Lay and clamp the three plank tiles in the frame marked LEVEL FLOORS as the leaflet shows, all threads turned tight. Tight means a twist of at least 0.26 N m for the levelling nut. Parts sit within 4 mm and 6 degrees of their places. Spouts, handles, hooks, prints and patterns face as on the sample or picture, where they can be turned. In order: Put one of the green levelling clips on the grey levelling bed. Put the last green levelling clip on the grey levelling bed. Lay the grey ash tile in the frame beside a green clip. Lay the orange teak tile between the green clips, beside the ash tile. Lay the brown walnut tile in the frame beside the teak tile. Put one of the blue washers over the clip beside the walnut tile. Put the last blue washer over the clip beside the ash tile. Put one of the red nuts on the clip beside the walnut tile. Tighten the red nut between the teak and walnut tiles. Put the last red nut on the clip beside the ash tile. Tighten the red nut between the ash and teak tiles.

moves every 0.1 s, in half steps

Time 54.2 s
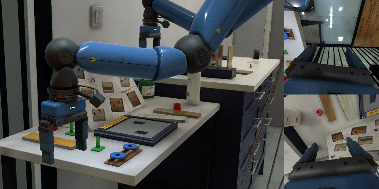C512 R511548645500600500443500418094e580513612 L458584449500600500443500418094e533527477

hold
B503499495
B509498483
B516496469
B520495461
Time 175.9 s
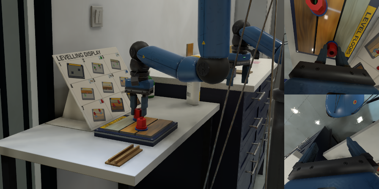C512 R605574631500600500422500438094e648537567 L501594575500600500411500546030e554540516

L499500499500606500500
L500500500500606500500
L500500500499608501500
L500500500499608501500
L499500499500606500500
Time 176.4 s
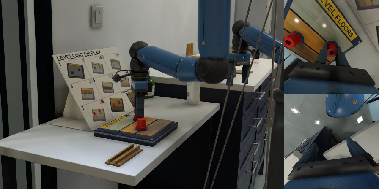C512 R605574631500600500422500438094e648537567 L501594575500600500494500600030e554540516

L499500499500606500500
L500500500500598500500
L500500500500560500500
L500500500501522501500
hold
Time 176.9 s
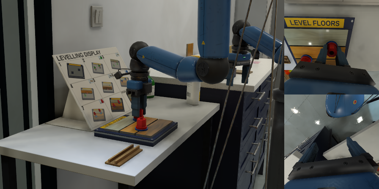C512 R605574631500600500422500438094e648537567 L501594575500600500558500581030e554540516

L500500500500500500500
L500500500500498500510
L500500500500494500509
L500500500500482500500
L500500500500448500500
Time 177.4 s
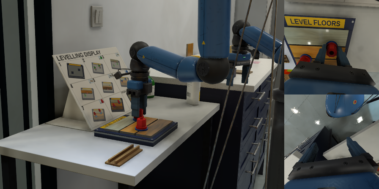C512 R605574631500600500422500438094e648537567 L501594575500600500553500585040e554540516

L500498500500414500500
L500498500500398500500
L500500500500396500500
L500500500500396500500
L500500500500396500500
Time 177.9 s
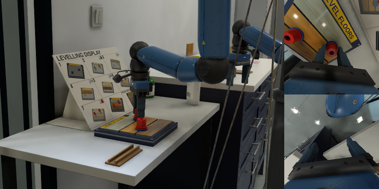C512 R605574631500600500422500438094e648537567 L501594575500600500464500593039e554540516

L500500500500396500500
L500500500500396500500
L500500500500394500500
L500500500500394500500
L500498500500396500500
